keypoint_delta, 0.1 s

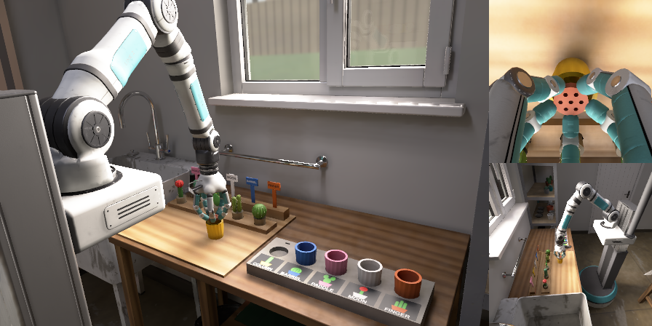R -138 523 1092, 0 100 0, 0 0 100, 31, tips 0 -23 147, 22 -7 146, 14 19 146, -14 20 146, -22 -7 146. Base. Camera 1383, -2 31 95, 100 7 0

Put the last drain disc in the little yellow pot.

R502509503500500516500500486t500505498i493502497m495494497r505493497l506502497 B500500500
